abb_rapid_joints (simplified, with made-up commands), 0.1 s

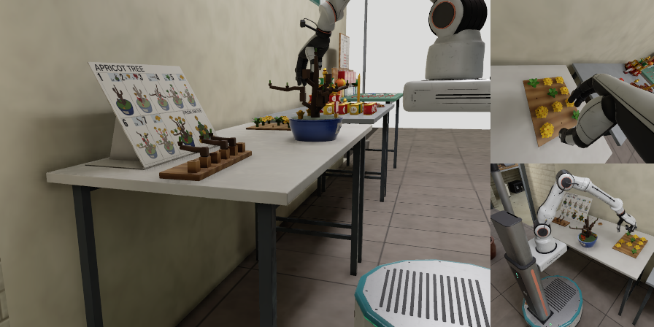R joints 38 26 100 -11 24 10, 601 -398 948, 3 10 -99, 66 -75 -6, 71, tips 21 21 177, 33 113 178, 9 113 178, -14 57 94, -30 55 85. Torso joints 529. Base. Camera 128 1374 945, 39 -90 -19, -92 -39 -2
MoveAbsJ [38.3,25.7,99.9,-10.6,23.6,10.2], v10, fine, tool0;
g_MoveTo 70.7;
Set_thumb [21.1,20.6,176.5];
Set_index [33.2,112.5,178.2];
Set_middle [8.7,112.7,177.7];
Set_ring [-14.0,56.6,93.8];
Set_little [-30.1,55.1,84.5];
Set_torso [528.9];
Set_base [0.0,0.0,0.0];

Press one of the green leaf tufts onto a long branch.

MoveAbsJ [38.8,31.5,97.1,-30.6,20.8,37.0], v800, fine, tool0;
g_MoveTo 70.4;
Set_thumb [21.2,21.1,176.6];
Set_index [33.2,112.7,178.2];
Set_little [-29.7,55.0,84.5];
